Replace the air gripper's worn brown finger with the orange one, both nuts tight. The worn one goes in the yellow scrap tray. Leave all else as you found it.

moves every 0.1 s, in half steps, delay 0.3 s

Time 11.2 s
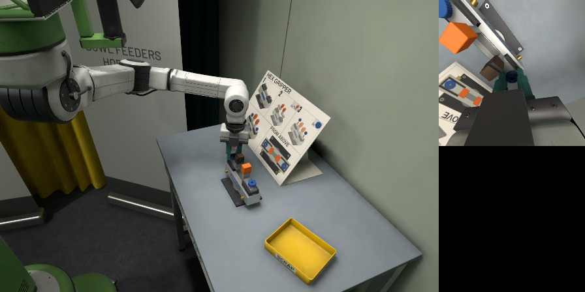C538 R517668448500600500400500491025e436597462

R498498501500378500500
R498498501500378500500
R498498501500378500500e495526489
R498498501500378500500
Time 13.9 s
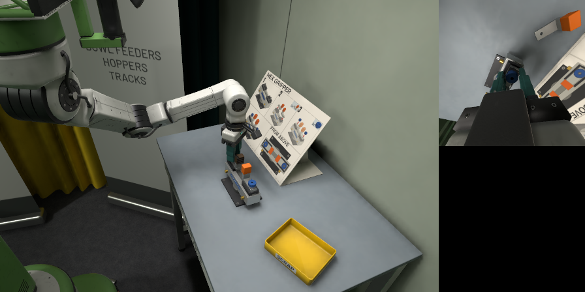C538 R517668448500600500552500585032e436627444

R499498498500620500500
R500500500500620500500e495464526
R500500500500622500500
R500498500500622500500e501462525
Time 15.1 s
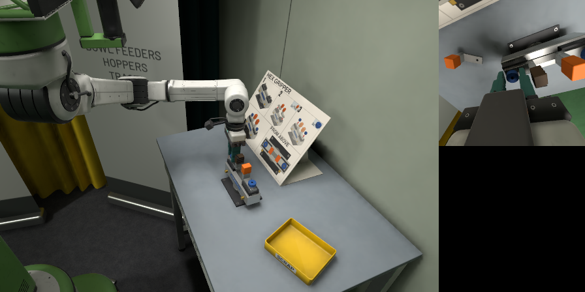C538 R517668448500600500500500400032e435606458

R500500500500622500500
R500500500500622500500e503472510
R500498500500622500500
R500498500500622500500
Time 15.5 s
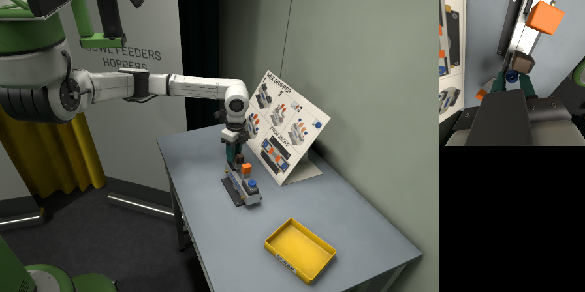C538 R517668448500600500422500438032e436600461

R500500500500622500500e504476507
R500500500500622500500
R500498500500618500488
R499498498500608500500e504480505
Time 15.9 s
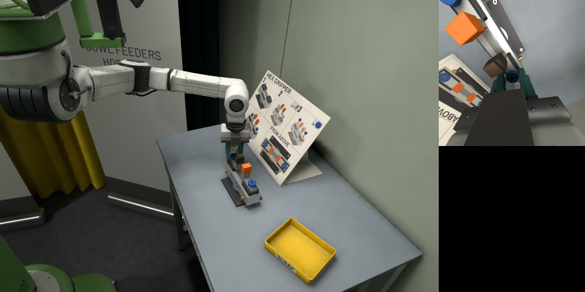C538 R517668448500600500403499522032e437594462

R500498500500592500500
R500500500500554500500
hold
R498498501500502500500
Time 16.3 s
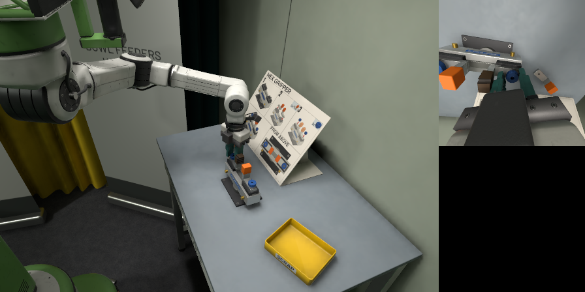C538 R517668448500600501447499585032e438590463

hold
hold
R500498500498500501493
R499498498498500501504
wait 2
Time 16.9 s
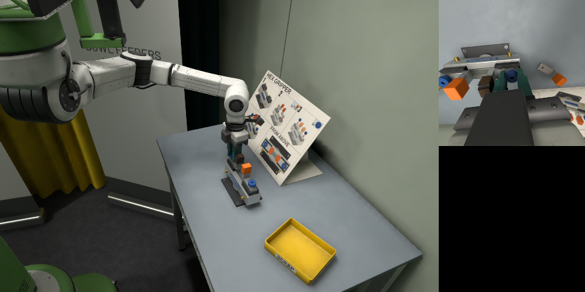C538 R517668448500600501454499589025e438590463

R500498500499470498500
R500498500499436498500
R500498500500408500500e495512497
R500498500500390500500
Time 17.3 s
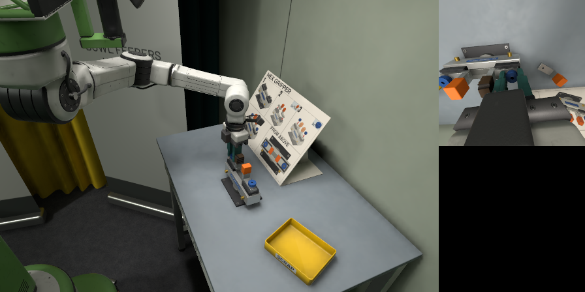C538 R517668448500600500447500585025e438591463

R500498500500380500500
R500498500500378500500e494518495
R500498500500378500500
R500498500500378500500
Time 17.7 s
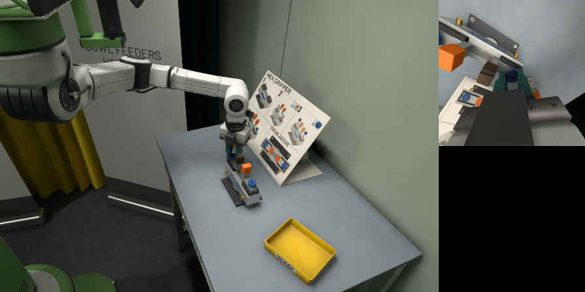C538 R517668448500600500403500525025e437595462

R500498500500378500500e494522493
R500498500500378500500
R500498500500378500500
R500498500499378498500e493528490
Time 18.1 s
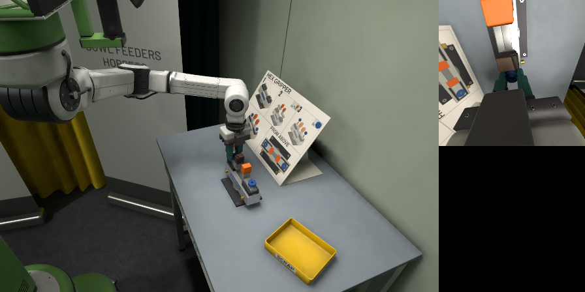C538 R517668448500600500420500440025e436599461

R500498500499378498500
R500498500500378500500e497526488
R500498500500378500500
R500498500500378500500
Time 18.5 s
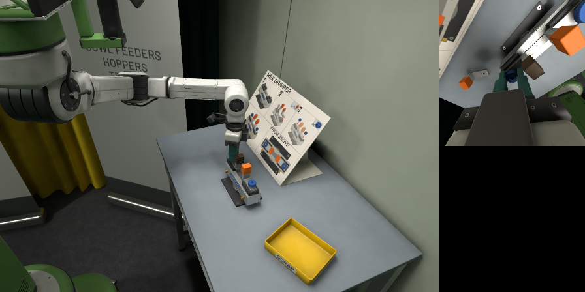C538 R517668448500600500497500400025e435605459

R500498500500378500500e499530484
R500498500500378500500
R501498502500378500500
R501498502500378500500e500532479
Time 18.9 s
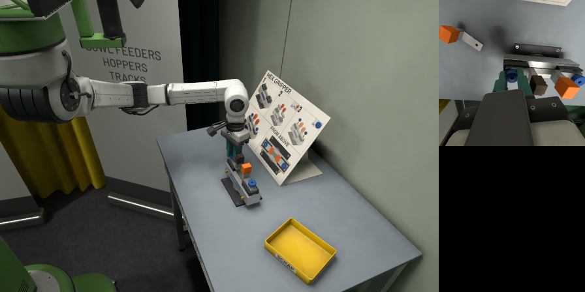C538 R517668448500600500577500436025e434612455

R499498502500378500500
R499498502500378500500e501532477
R499498502500378500500
R498498501500386500510e503532476
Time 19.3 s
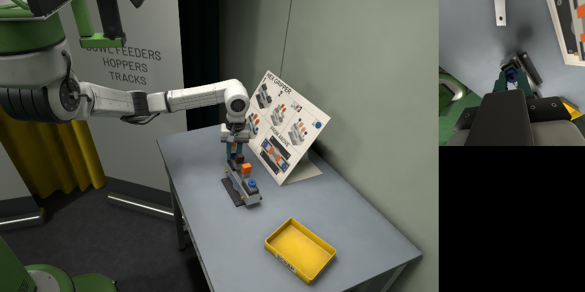C538 R517668448500600500598500520025e435619450

R498500501500422500507
R498500501500462500500
hold
hold
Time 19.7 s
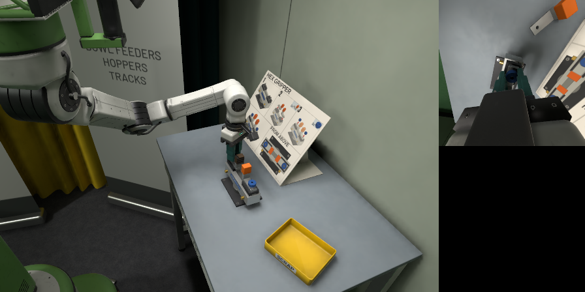C538 R517668448500600500557500582025e435625446

hold
R500498500
hold
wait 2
R500500500500548500500
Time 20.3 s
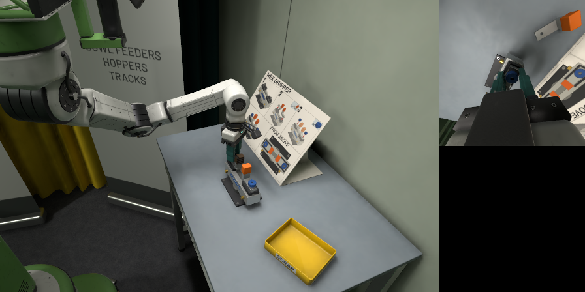C538 R517668448500600500552500585032e435626445

R500500500500598500500e495470525
R500498500500620500500
R499498498500622500500e496462528
R499500498500622500500
R500500500500622500500e497464524
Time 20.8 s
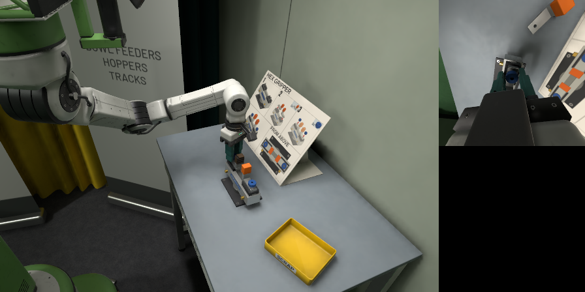C538 R517668448500600500585500553032e435621449

R500498500500622500500
R500498500500620500500e500464521
R500500500500620500500
R500500500500622500500
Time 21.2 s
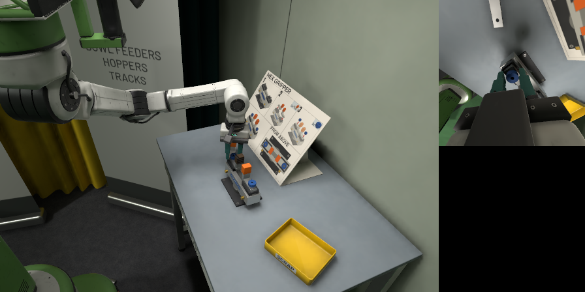C538 R517668448500600501594500466032e434614454

R499498498500622500500e503466518
R500498500500622500500
R500498500500622500500
R500500500500622500500e505470511
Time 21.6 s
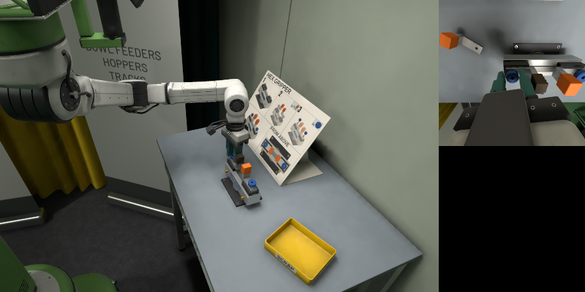C538 R517668448500600501533501406032e434607458

R499500498500622500500
R500498500500622500500
R500498500500622500500e505474509
R500498500500622500500
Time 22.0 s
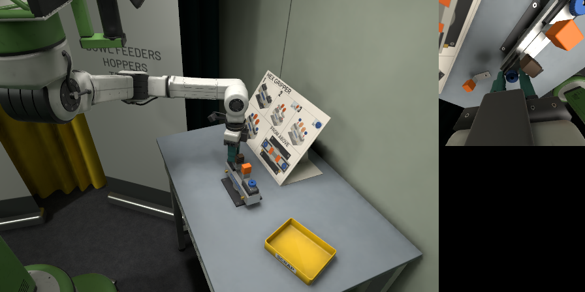C538 R517668448500600500447500415032e435600461

R500500500500620500500
R500500500500620500500e504476507
R500500500500622500500
R500498500500620500488
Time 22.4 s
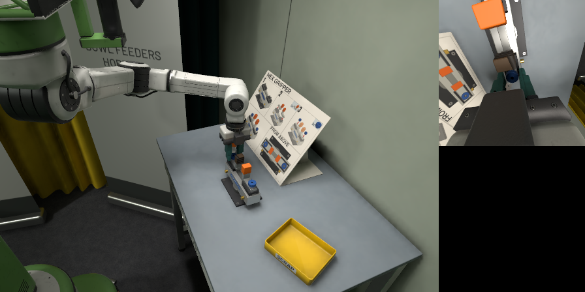C538 R517668448500600500401500489032e436596462

R499498498500608500500e506480505
R500498500500590500500
R500500500500554500500
R500500500500520500500
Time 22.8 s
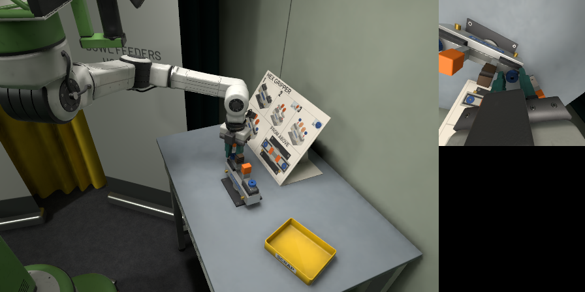C538 R517668448500600500428500569032e438591463

hold
R500500500499500498493
R500500500499500498504
hold
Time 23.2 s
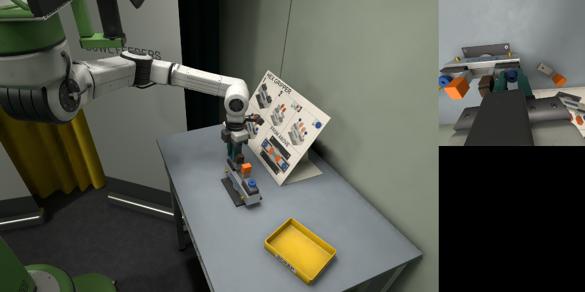C538 R517668448499600500455499589025e438590464

hold
R500500500500470500500
R500500500500436500500
R500500500500406500500e497512497
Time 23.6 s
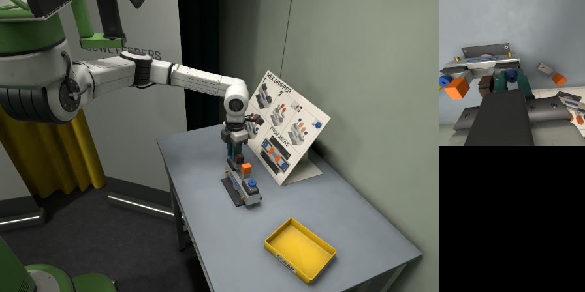C538 R517668448500600500455500589025e438590464

R500500500500388500500
R500500500500380500500
R500500500500378500500e494520495
R500500500500378500500
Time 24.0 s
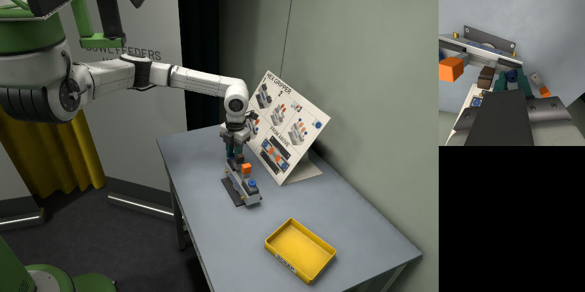C538 R517668448500600501411500545025e437593463

R500500500500378500500
R500500500499378498500e494522493
R500500500499378498500
R500500500500378500500
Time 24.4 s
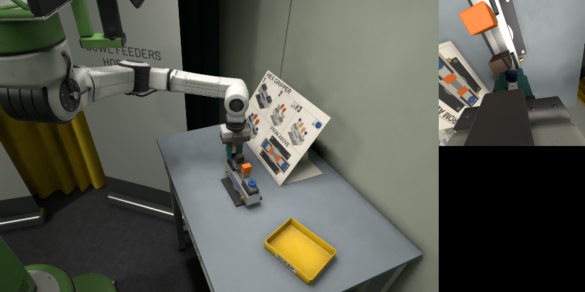C538 R517667448499600500409500459025e436598461

R500500500500378500500e495528489
R500500500500378500500
R500500500500378500500e497528488
R500500500500378500500
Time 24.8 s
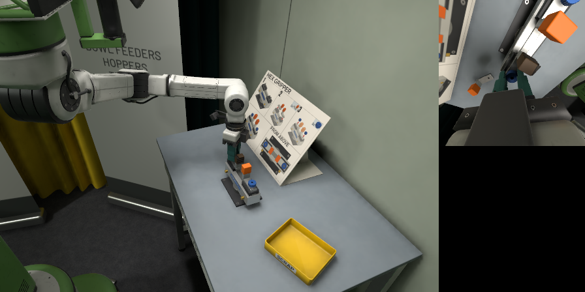C538 R517667448500600500476500403025e435603460

R500500500500378500500
R500500500500378500500e497530484
R500500500500380500500
R500500500500380500500
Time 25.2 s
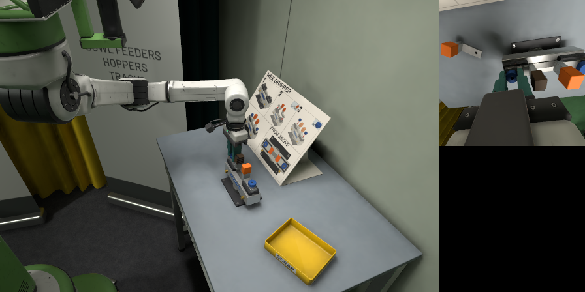C538 R517667448500600500561500420025e435610456

R498500501500378500500e498534480
R498500501500378500500
R498500501500378500500e501532477
R498500501500378500500
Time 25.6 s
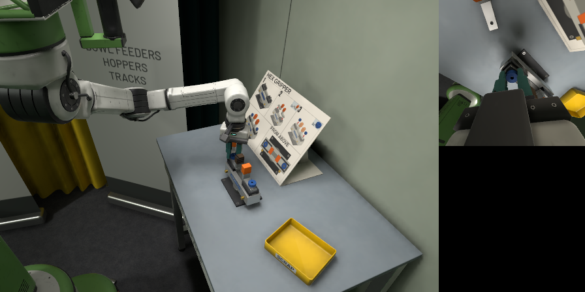C538 R517667448500600500600500497025e434617452

R498500501500384500510
R498500501500422500507e501522483
R498500501500464500500
R500500500500488500500
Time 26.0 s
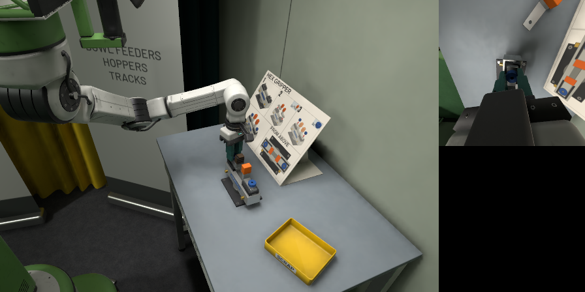C538 R517667448500600500566500575025e435624447

hold
hold
hold
hold
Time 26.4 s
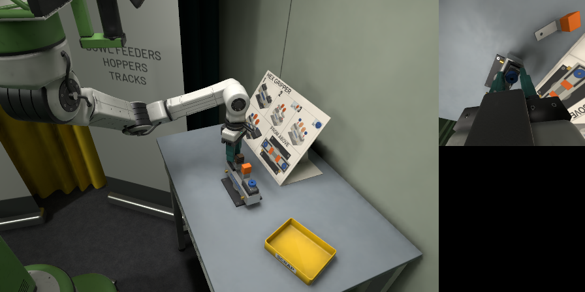C538 R517667448500600500552500585032e435625446

hold
R500498500500550500500
R500498500500600500500e495470525
R498500501500620500500
R500500500500620500500e493464527
R500500500500622500500
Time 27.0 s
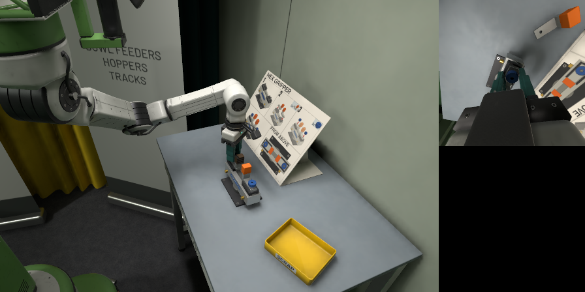C538 R517667448500600500571500570032e435622448

R500498500500622500500e497464524
R500498500500622500500
R500498500500620500500e500464521
R500500500498620501500
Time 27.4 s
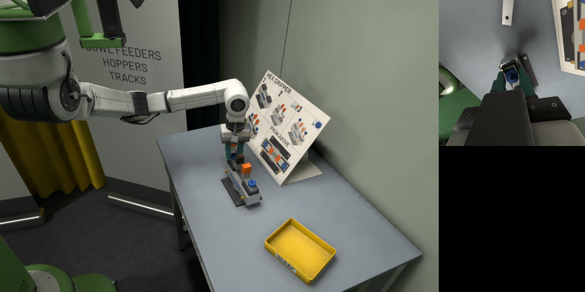C538 R517668448500600501599500488032e434615454

R500500500500622500500
R499500498500622500500e503468516
R499498498500622500500
R500498500500622500500
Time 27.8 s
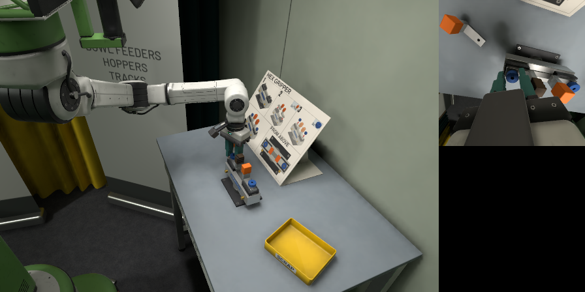C538 R517668448500600500553500415032e434608457

R500498500500622500500e503470512
R500498500500622500500
R500498500500622500500
R500500500500622500500e505474509
